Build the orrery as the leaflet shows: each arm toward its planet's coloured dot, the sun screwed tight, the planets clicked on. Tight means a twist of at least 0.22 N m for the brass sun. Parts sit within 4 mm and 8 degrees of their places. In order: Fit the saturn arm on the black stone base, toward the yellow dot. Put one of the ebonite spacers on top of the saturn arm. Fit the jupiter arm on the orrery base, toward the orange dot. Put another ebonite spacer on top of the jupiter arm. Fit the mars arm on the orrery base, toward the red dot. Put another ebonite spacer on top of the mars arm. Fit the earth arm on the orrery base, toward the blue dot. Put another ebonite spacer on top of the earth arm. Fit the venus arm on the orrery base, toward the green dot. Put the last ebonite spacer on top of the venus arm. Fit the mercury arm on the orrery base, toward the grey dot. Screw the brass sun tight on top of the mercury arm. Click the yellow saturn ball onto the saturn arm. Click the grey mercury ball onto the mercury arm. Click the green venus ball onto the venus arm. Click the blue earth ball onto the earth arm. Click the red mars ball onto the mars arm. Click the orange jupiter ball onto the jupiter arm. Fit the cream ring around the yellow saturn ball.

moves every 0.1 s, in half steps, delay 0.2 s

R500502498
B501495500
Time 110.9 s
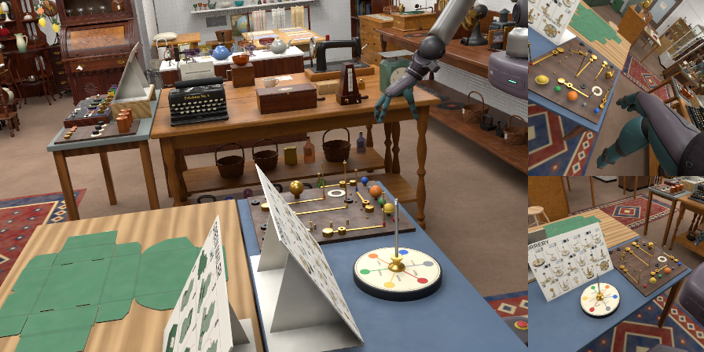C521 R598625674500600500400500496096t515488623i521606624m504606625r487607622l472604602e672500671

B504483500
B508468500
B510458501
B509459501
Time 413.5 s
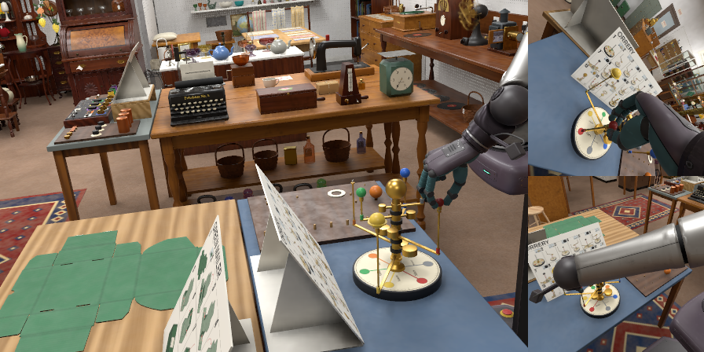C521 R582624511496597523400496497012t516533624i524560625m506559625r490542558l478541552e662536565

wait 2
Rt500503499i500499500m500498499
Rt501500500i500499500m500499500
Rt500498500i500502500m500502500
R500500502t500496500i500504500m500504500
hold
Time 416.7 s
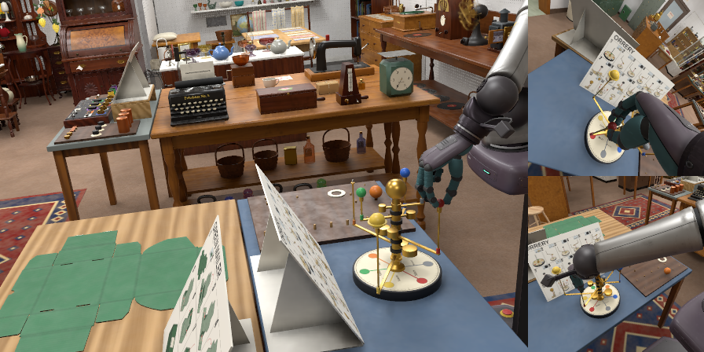C521 R582623511500600500400500497010t515534624i524559626m506559625r490541565l479539559e661530574

R500522502t502517494i498491497m500490496r500500497l501501497
R500524502t502520493i498490497m500489495
R500526502t502521492m499488495r500500497l500500498
Rm499489495l500500498
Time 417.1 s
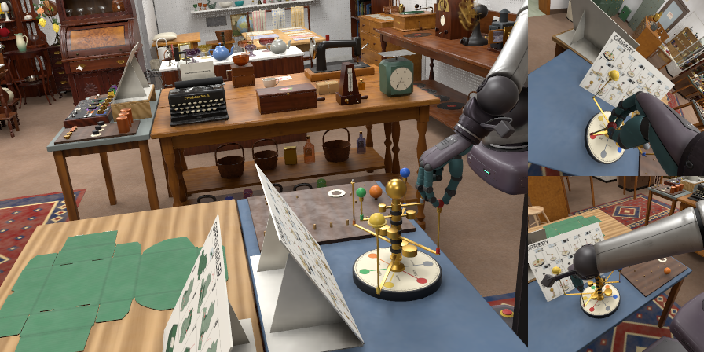C521 R582623511499600500400499497007t515535624i523558625m506558625r490541561l479540555e661531574

Rr500501497l500500498
hold
hold
R500516504r499501498l500501499
R500508504
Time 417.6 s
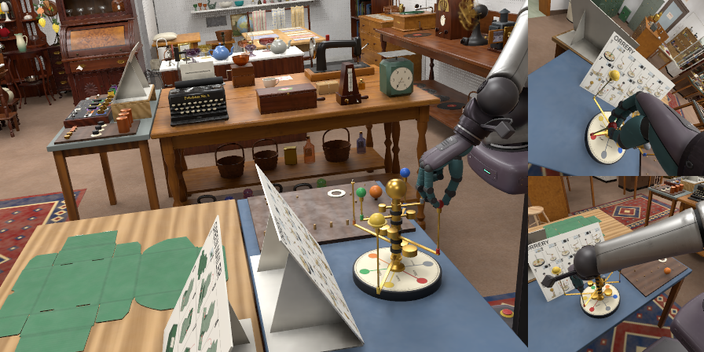C521 R582624511499600500400499497007t515535624i524557625m505557625r491541557l479540552e661531573

R500502504
R500498504r500501499l500501499
R502496504
R502496504
Rt502518494i498492497m500490496
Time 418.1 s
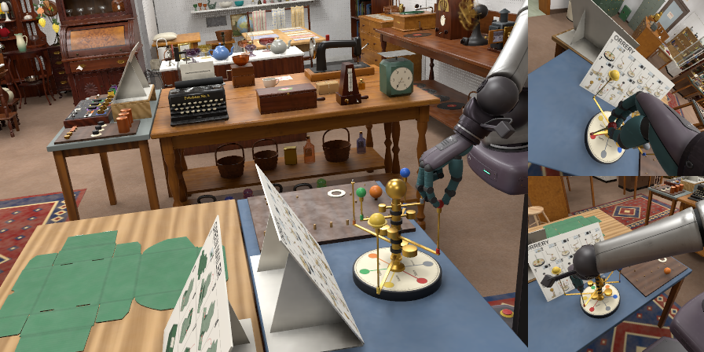C521 R582623511500600500400500497007t515536624i524558625m505557625r490542556l478541551e661530574

Rt501513495i499493497m501491495
R500498502
Rt501512496
Ri498494498
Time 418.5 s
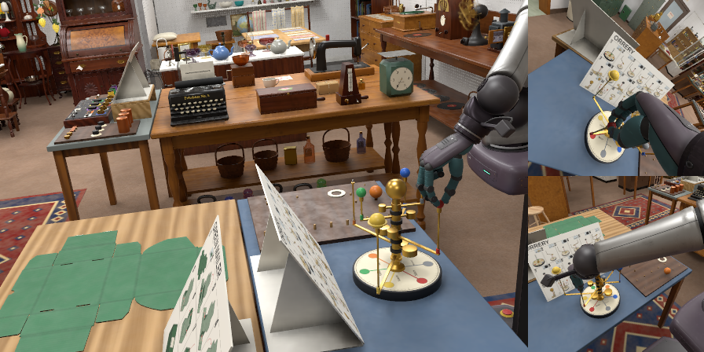C521 R583623511500600500400500497006t515537624i524557625m506558626r490543556l478542551e661530574

Rt501515495i498493498m499489495
Rt501518493m499488494
Rt501520492i498491497m499487493
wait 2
Rt501510497i499496499m499493497
Rt500499500i500501500m500499500
Rt500498500i500502500m500502500
Rt500496500i500504500m501505500
Rt500489500i500511500m500512499r500499502l500499501
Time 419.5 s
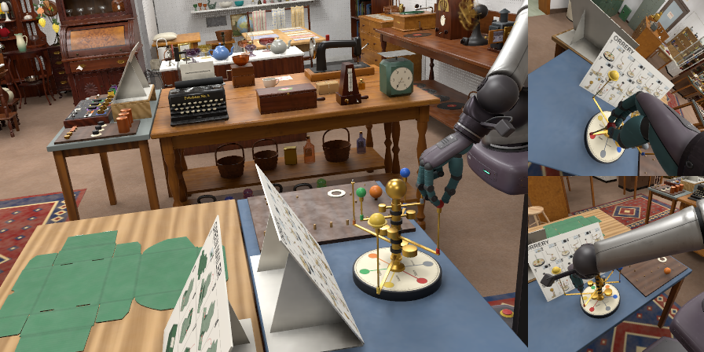C521 R582622511500600500400500497009t515535624i524558625m506559626r490543556l478542551e661530574

Rt500479500i500520500m500521499r500498506l501497503
Rt500482500m500517499r500499504l501498505
Rt500489500i500511500m500510500r500499503
Rm500502500r500499505l500500502
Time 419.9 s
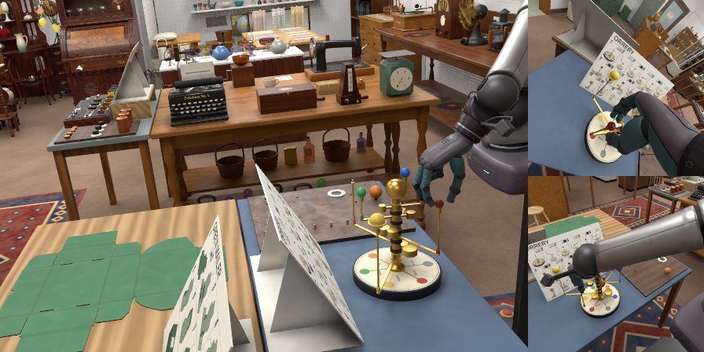C521 R582623511500600500400500497043t515518624i524576625m506577625r490541560l479539554e661530574

Rl500501503
Rr500500504
Rr500500502l500500503
hold
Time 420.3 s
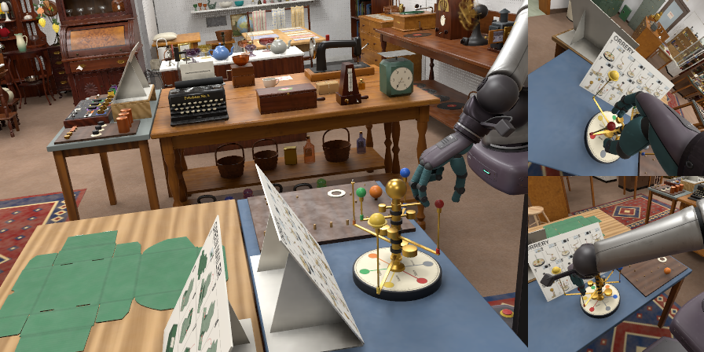C521 R582623511500600500400500497050t515515624i524579625m506580625r490540565l478540558e661530574

hold
R500490504
R500468506
R500454524502506500500
R498450558504514500500
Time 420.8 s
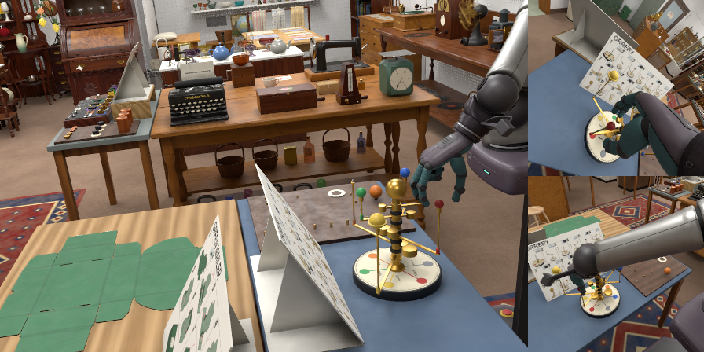C521 R582620511500600500400500497050t515515624i524579625m506580625r490540566l478539559e661530575

R494462595508522499500
R493478625510528499500
R492492641510532499500
R492498647512534499500e508482562
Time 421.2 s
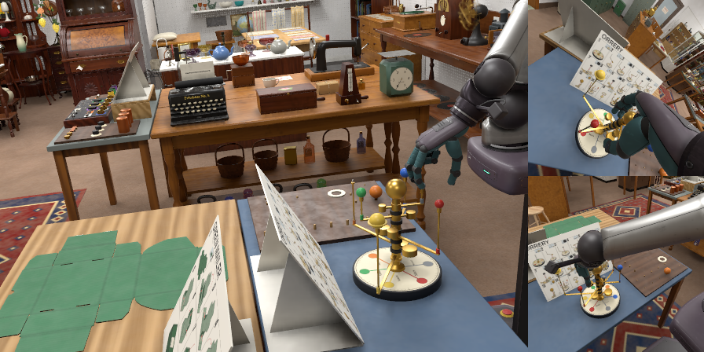C521 R581614523500600503400500506050t515515624i524579625m506580625r490540566l478539559e662526583

R490504651512534497500e506484560
R490508651512534497500
R490516651512534495500
R490522651512534495500
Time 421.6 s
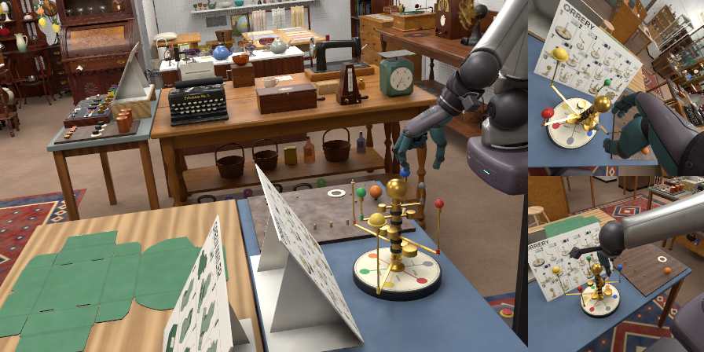C521 R580614546502600509403500524050t515515624i524579625m506579625r490540566l478539559e663523593

R490530651512534495500
R490536649512534495500
R492544647512534495500
R492552643512532495500
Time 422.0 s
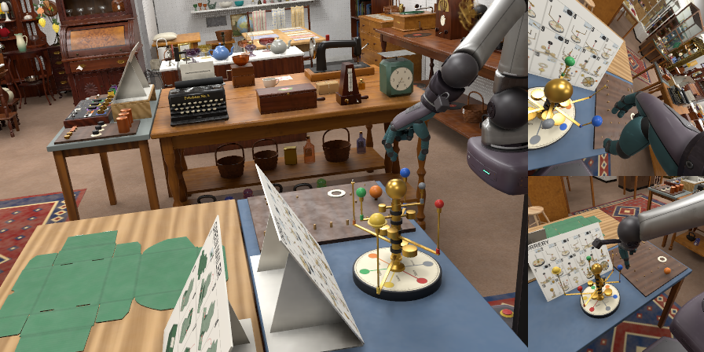C521 R578618569507599514409501541050t515515624i524579625m506579625r490540566l478539559e662522600

R492560641510532495500e488506469
R491566637510530495500
R491572635510530495500
R491578631508530493500
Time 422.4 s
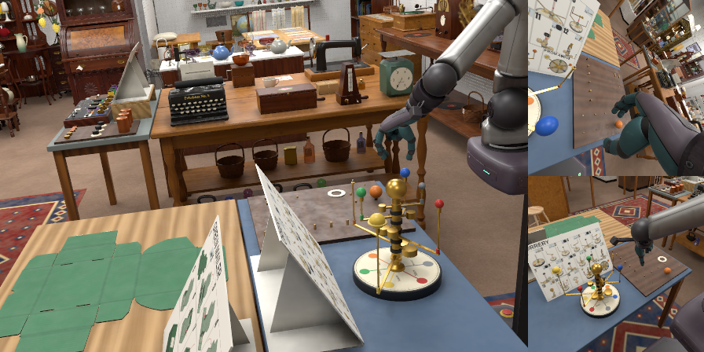C521 R577627591512598517418500557050t515515624i524579625m506579625r490540566l478539559e660523596

R491582631508530493500
R491586627508530493500
R493588627508528493500
R493590627508528493500
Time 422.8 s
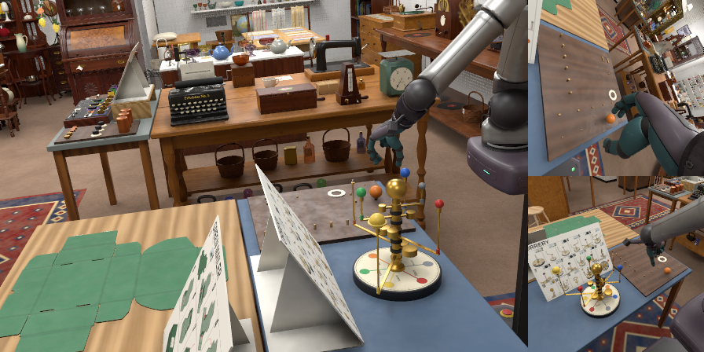C521 R575639611519596519428501569050t515515624i524579625m506579625r490540566l478539559e651527583

R493590627506528494500
R493588625506528494500
R493582609504524496500
R496570584504518498500
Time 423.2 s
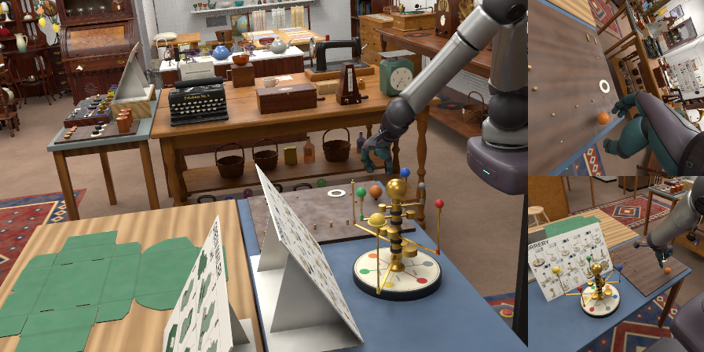C521 R574654633527594519441501581050t515515624i524579625m506579625r490540566l478539559e631537574

R498552554
R502532528502506500500
hold
hold
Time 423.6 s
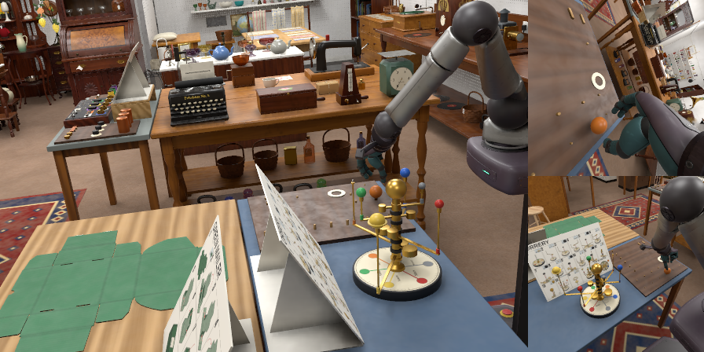C521 R573662641529594518446500584050t515515624i524579625m506579625r490540566l478539559e618545572

hold
hold
R500514502
R500530502
R500544502
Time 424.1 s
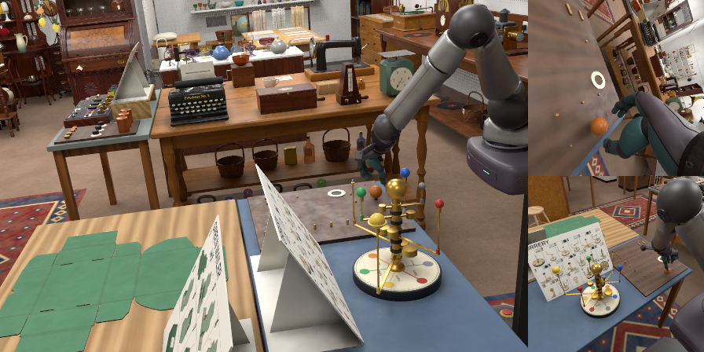C521 R573662641529594519446500584050t515515624i524579625m506579625r490540566l478539559e617546572

R502550502
R502546502
R502540502
R502528502
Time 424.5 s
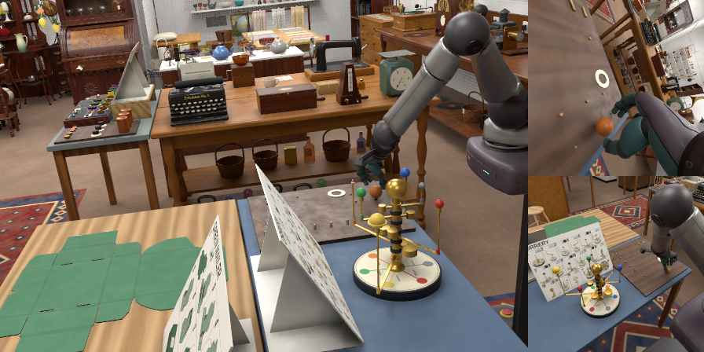C521 R573668642529594519446500584050t515515624i524579625m506579625r490540566l478539559e612552569

hold
hold
hold
hold
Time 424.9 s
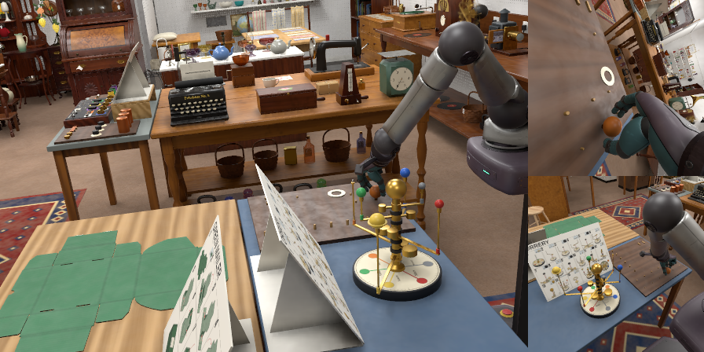C521 R573673642529594519446500584050t515515624i524579625m506579625r490540566l478539559e610554568

Rt500505500i500495500m500495500
hold
Ri500495500m500495500
Rt500504500i500495500m500495500
Ri500495500m500495500
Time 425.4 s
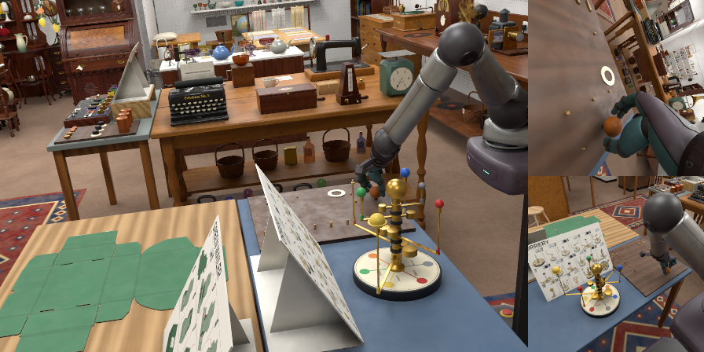C521 R573673642529594519446500584042t515518624i524575625m506575625r490540566l478539559e610554568

Rt500503500i500495500m500495500
Rt500503500i500495500m500495500
Rt500499500i500501500m500495500
Rt500504499i499499499m500499499
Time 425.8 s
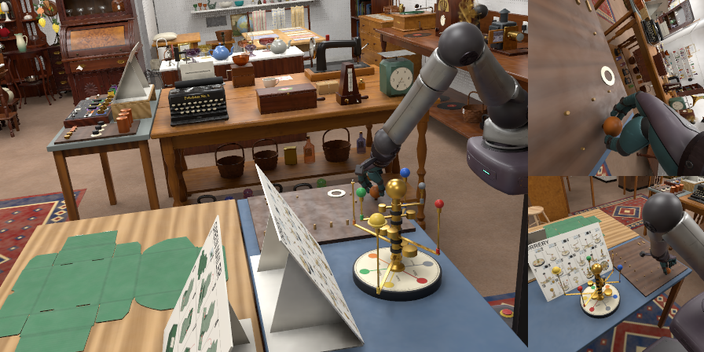C521 R573673642529594519446500584035t515520624i524570625m506570625r490540566l478539559e610554568

Rt500508499i499497499m500498499r500500498l501500498
Rt500507499m500499499r500500497
R502492502m500498499l501500497
R500478498500498500500m500497499r500500497
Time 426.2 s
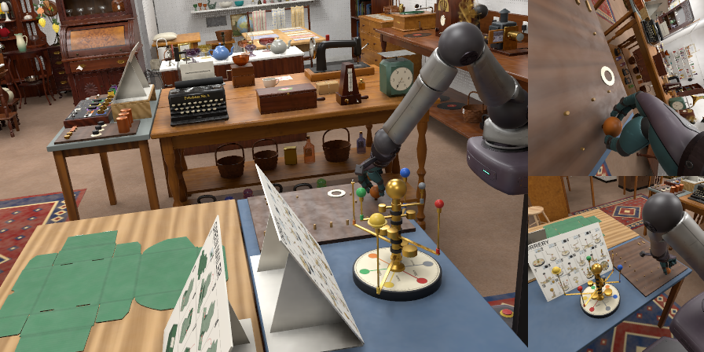C521 R573673642529594519446500584033t515521624i524570625m506569625r490540565l479539558e610554568

R492460476500490500500r500500497l500500498
R485446451498480500500l500500498
R472434420498468500500
R465426398500460500500t501506499r500501498l500501498
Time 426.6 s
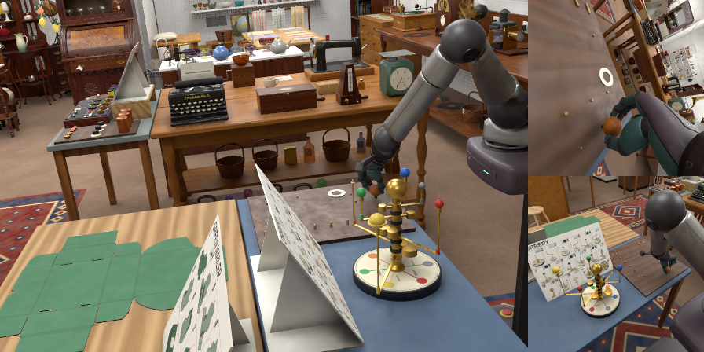C521 R572669640528594519444500583033t515521624i524570625m506569625r490540561l479539555e615550568

R460422384500456500500e601434511
R458420379500452500500
R458418379500452500500t500507499r499501499l500501499
R458418379500452500500t500508499i500496499m500496499r499501498l500501499
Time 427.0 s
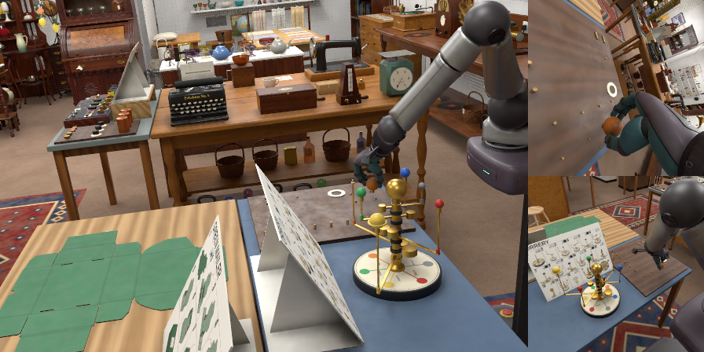C521 R567657624524594524428500570033t515521624i524570625m506569625r490541559l479540553e630540569

R458418379500452500500l500501498
R460418378498452500500t500508499i500495500r500501498
R460418378498452500500
R460418378498452500500
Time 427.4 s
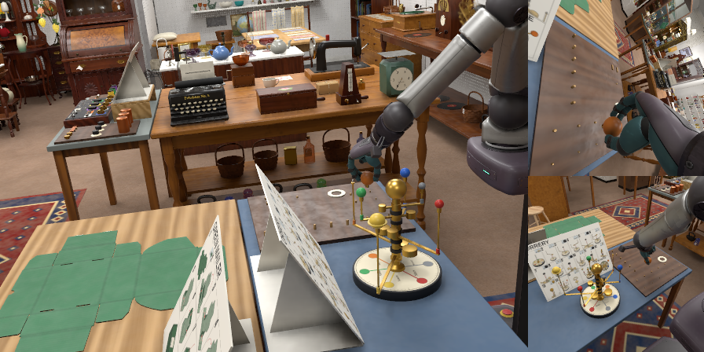C521 R559643603516594531411500546032t515522624i524569625m506569625r490542557l478542552e641533574

R460418378500452500500
R460418380500452500500
R460418380500452500500
R460422386498454500500
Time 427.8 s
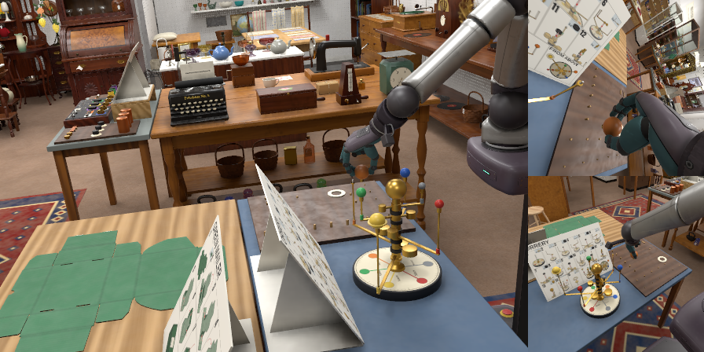C521 R553631586509594533403500525032t515522624i524569626m506568625r490542557l478542551e646529580

R468444408498462500500
R477468433498472500500
R487488461
R495496482500492502500
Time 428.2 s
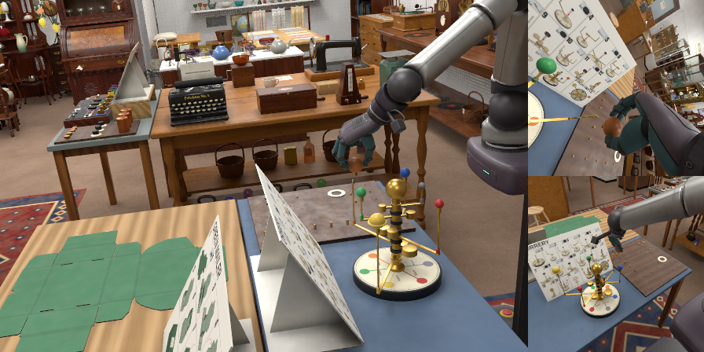C521 R546620569501594534400501501032t515522624i524569626m506568625r490542557l478542551e646528583

hold
R502500500
Rt501509498i499495498r500501499
hold
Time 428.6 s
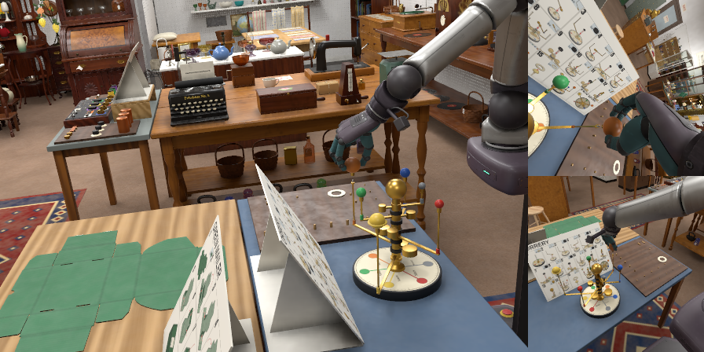C521 R545619565499594534400500496032t515522624i524569626m506568625r490542557l478542551e645529582

hold
hold
hold
hold
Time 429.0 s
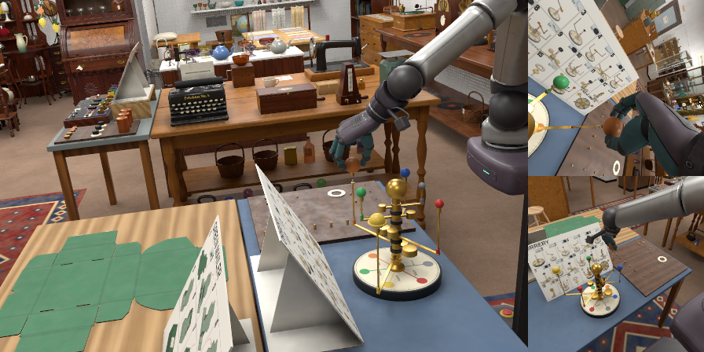C521 R545619565499594534400500496032t515522624i524569625m506568625r490543556l478542551e645529582

hold
hold
R504500502
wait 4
R500504502502500498500
R500508500506500496500
R500512500510500495500
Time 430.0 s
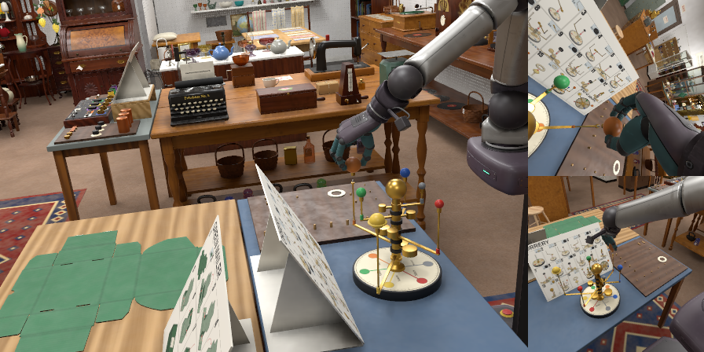C521 R545619565499594534400500496032t515522624i524569625m506568625r490543556l478542551e646528582

R500512500512500495500
R500514500510500495500
R500514500
R500516502
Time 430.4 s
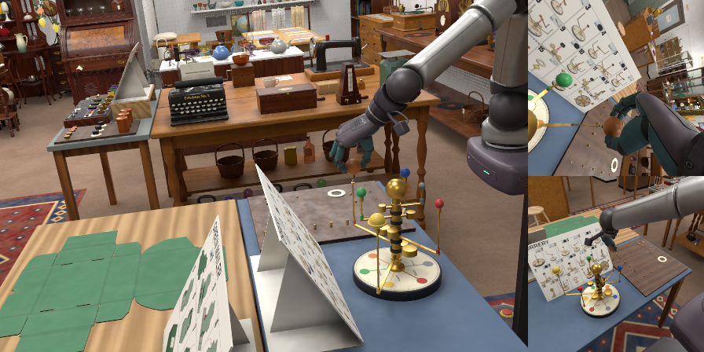C521 R545621565501592539400503496032t515522624i524569625m506568625r490543556l478542551e644530580

R502514502
R502510502
hold
hold
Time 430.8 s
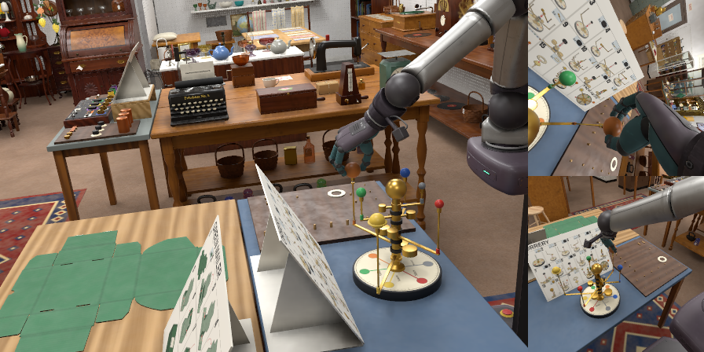C521 R545623565502591540400504496032t515522624i524569625m506568625r490543556l478542551e643531578

hold
hold
R502504502
R502506502
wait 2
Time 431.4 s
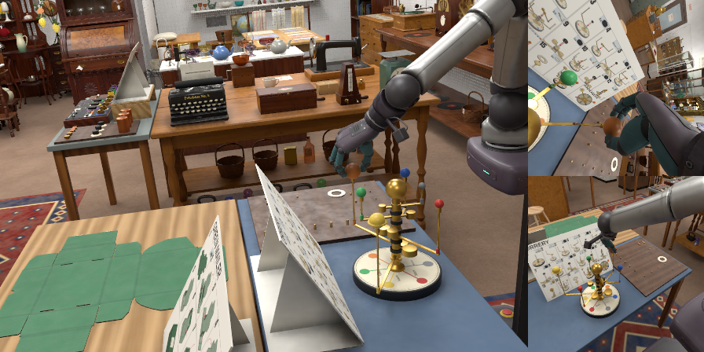C521 R545624565502591540400504496032t515522624i524569625m506568625r490543556l478542551e643531578

hold
Rt501507499i499496499m500498499
Rt500502500i500499500m500499500
Rt500499500i500501500m500501500
Rt500497500i500503500m500503500
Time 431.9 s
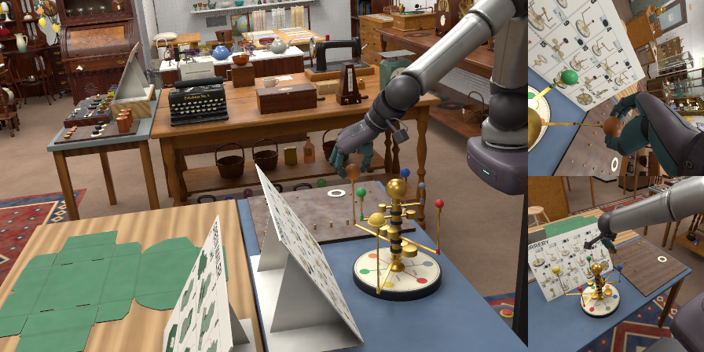C521 R545624565502591540400504496032t515522624i524569625m506569625r490543556l478542551e643531578

Rt500497500i500504500m500504500
Ri500503500
Rt500499500i500502500m500504500r500498502l500499502
Ri500501500r500498506l501497503
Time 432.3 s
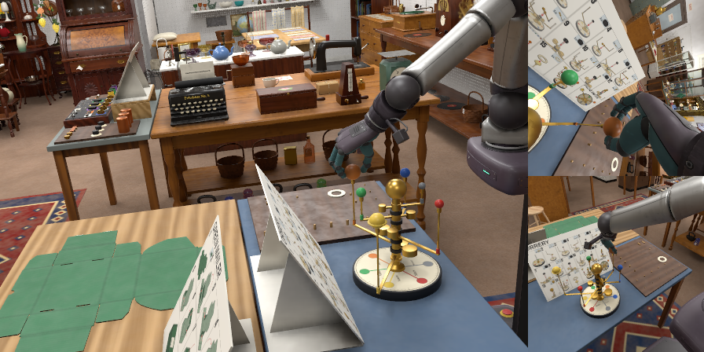C521 R545624565502591540400504496039t515519624i524573625m506572625r490543556l478542551e643531578

R502500504t500501500i500501500r500500505l501498505
R502500506490500501500r500499503l500499503
R503498508480498501500r500500502l500500502
R505496510468498502500r500500502l500500502
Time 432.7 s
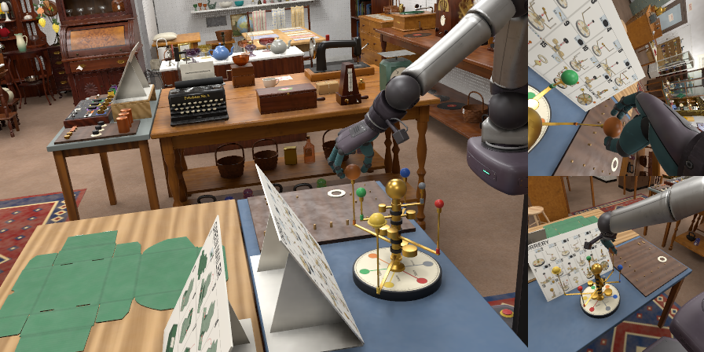C521 R545624565502592540400504496041t515519624i524574625m506575625r490541561l479539555e643531578

R505494510458498503500r500501503
R505496512452500501500r500500502
R503496512450500501500r500500502l501500502
R503496510456500503500
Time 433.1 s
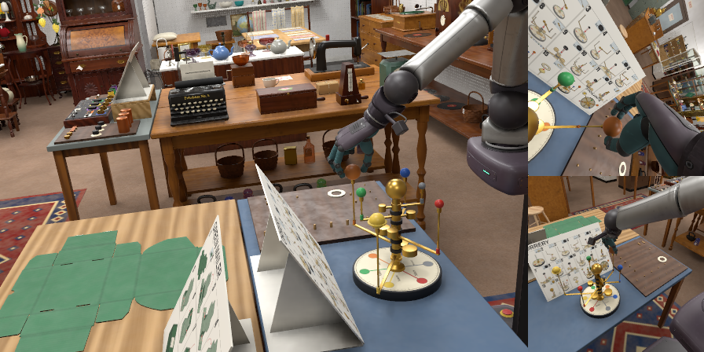C521 R545624565501597525400503495041t515519624i524574625m506575625r490541564l478539557e644527586

R503496508466500502500r500499501
Rr500499501l500500501
R502498504
R502500504496500500500
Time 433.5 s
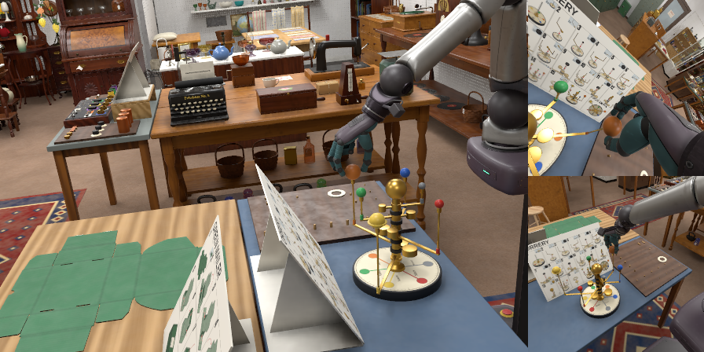C521 R545623566500600502400501494041t515519624i524574625m506575625r490541565l479539559e644525594

hold
hold
hold
Rt500505500i500495500m500495500
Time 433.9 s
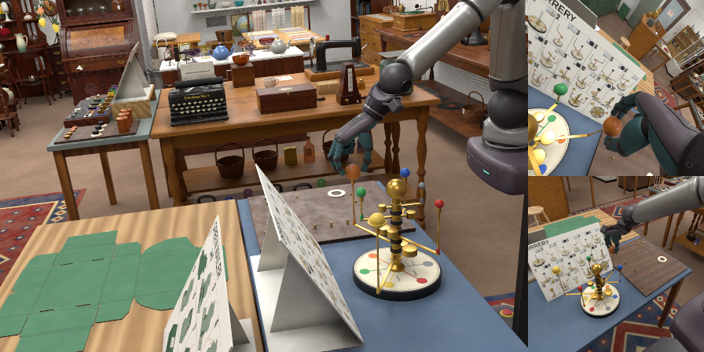C521 R545623566500600500400500494041t515519624i524574625m506575625r490540566l479539559e644525595

hold
Rt500505500m500495500
Rt500504500i500495500m500495500
Rt500501500i499499500m500499500
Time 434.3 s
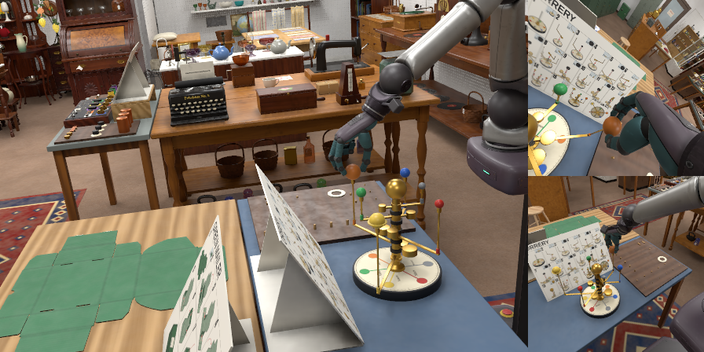C521 R545623566500600500400500494032t515523625i524570625m506570625r490540566l479539559e644525595

Rt501509498i499496499m500496499r500500499l500500499
Rt502518495i499493498m500493497r500500497l500500497
Rt502523493i499489497m499490496l501500497
R502502502r500500497
R502508502i498488497m499489496r500500497l501501497
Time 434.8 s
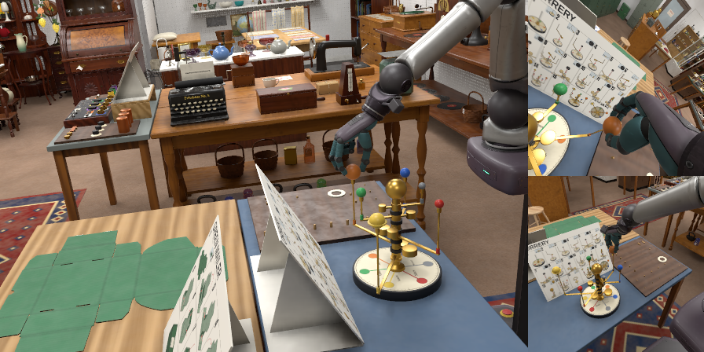C521 R545623566500600500400500494029t515525624i524569625m506569625r490540563l479539557e644525595

R500514502
R500518502r500500497
R500522500t502521494r500500497l500500498
hold
R502520502
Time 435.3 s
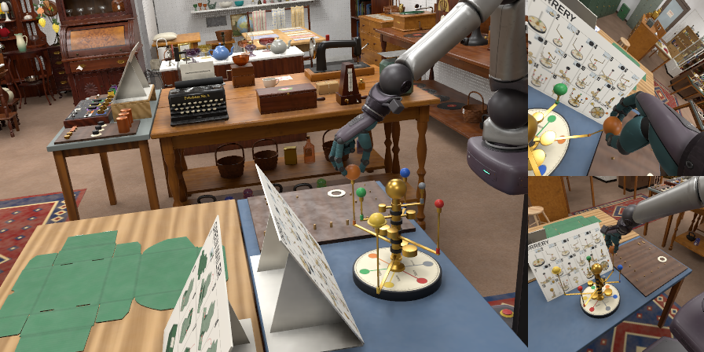C521 R545623566500600499400500494029t515525624i524569625m505569624r490540560l479540554e643525594

Rr500501498l500501498
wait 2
Rr499501499l500501499
R504520502
hold
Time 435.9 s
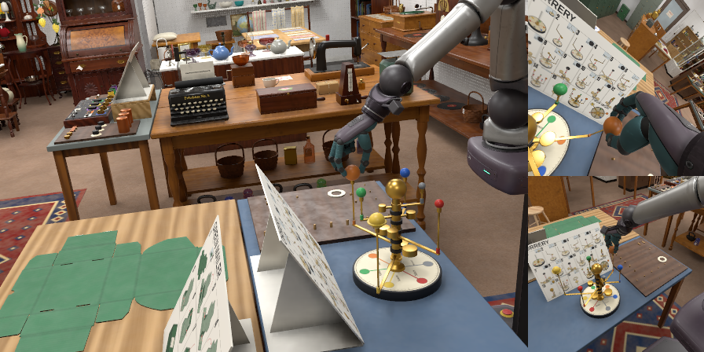C521 R545624566500600499400500494029t515525624i524569625m505569624r490542556l478542551e643525594

Rr500502499
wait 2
R504514502
R504506502
R504502502
R504498502
R504496502
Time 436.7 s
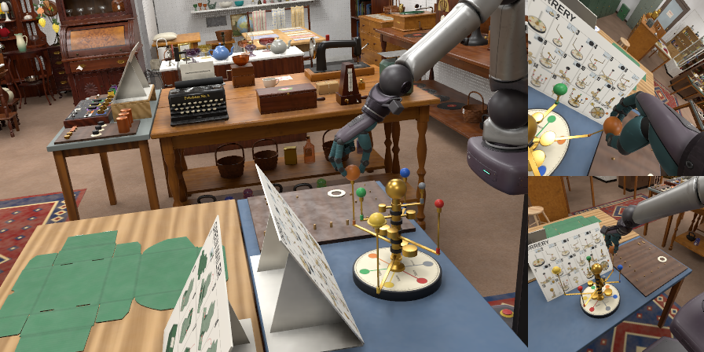C521 R545624566500600499400500495029t515525624i524569625m505569624r490543555l478542550e643525594

R504496502
hold
hold
hold
hold
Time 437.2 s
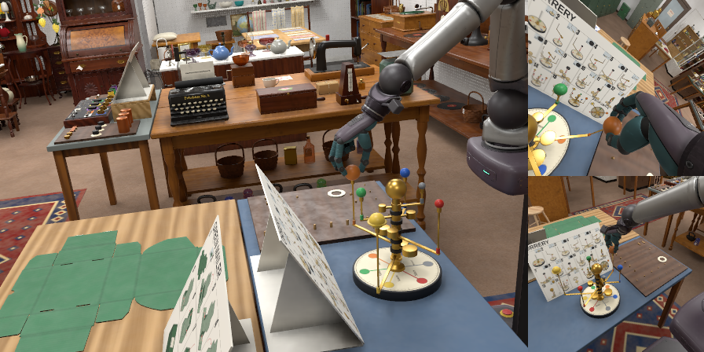C521 R545623566500600500400500494028t515526624i524569625m505569625r490543555l478542550e644525595

hold
R502498502
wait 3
Rt501510498i499494499m500494498
Rt500499500i500500501m500499500
Rt500498500i500502500m500502500
Rt500496500i500504500m500504500
Rt500490500i500509499m500510500r500499502l500499501
Rm501508500r500496503l500498505
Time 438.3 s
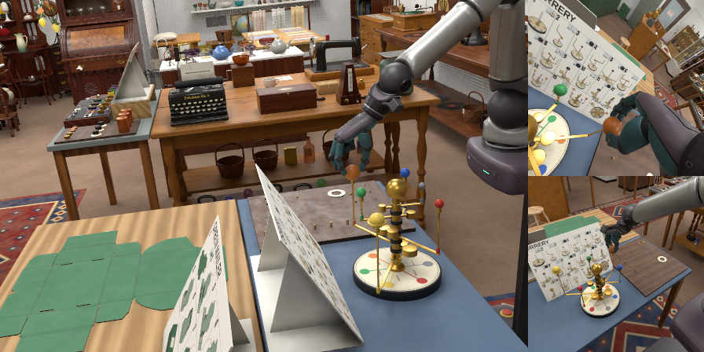C521 R545623566500600500400500494031t515524624i524571626m505571625r490543555l478542550e644525595

Ri500505500m501505500r500499505l500499504
Rr500499504l501498504
Rr500500507l501499504
Rr500499505l501499504
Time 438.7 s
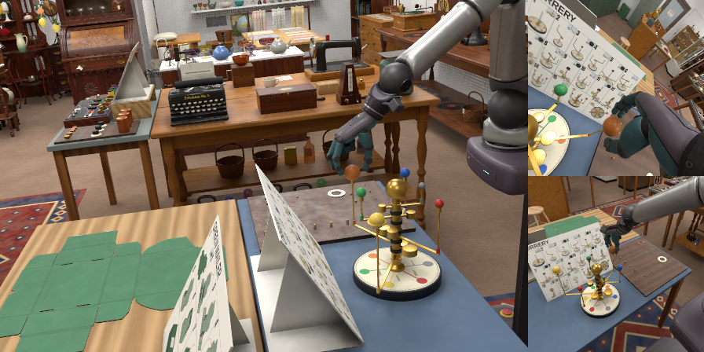C521 R545623566500600500400500494049t515515624i524579625m506579625r490541560l478540554e644525595

Rr500500504l500501503
Rl500500502
R502490504
R502470504
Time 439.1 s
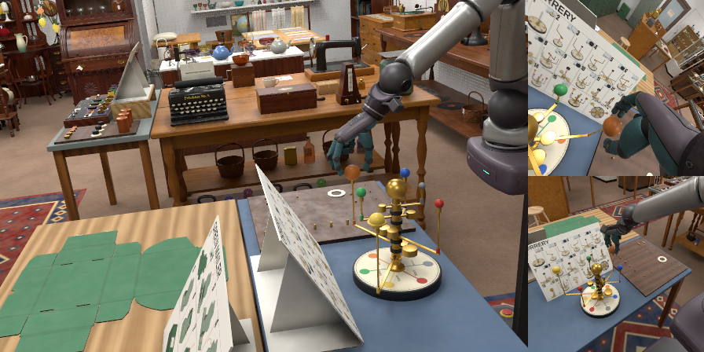C521 R545623566500600500400500494049t515515624i524579625m506579625r490540565l479539559e644525595

R502452502
R502448502
R502456502
R502474502
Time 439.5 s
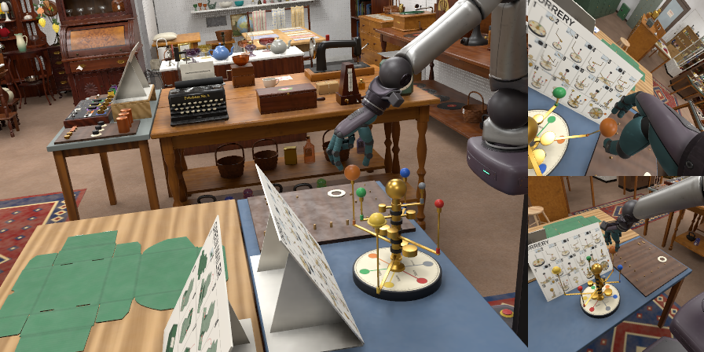C521 R545617566500600500400500495049t515515624i524579626m506579625r490541566l479539560e646524597

hold
hold
hold
hold
